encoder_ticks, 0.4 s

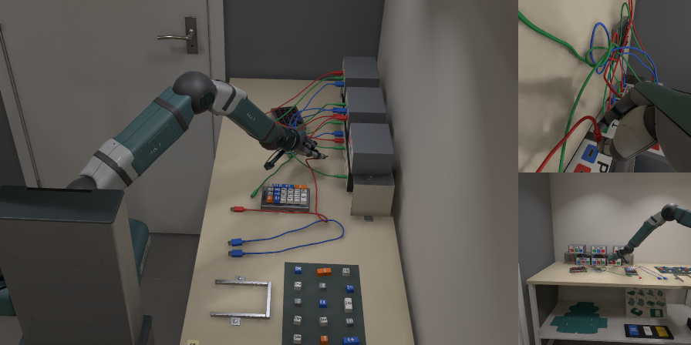R joints 41 58 81 -18 -64, 609 -516 54, 5 -76 -64, 100 8 -2, 0, tips 4 36 122, 18 56 125, 7 45 62. Torso joints 665. Base. Camera -987 -426 1184, 80 5 -60, 6 -100 0
2519,2710,2968,1849,1320,0,4,36,122,18,56,125,7,45,62,665,0,0,2048

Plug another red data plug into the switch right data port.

2517,2714,2967,1838,1321,0,15,46,121,18,46,122,7,45,63,665,0,0,2048
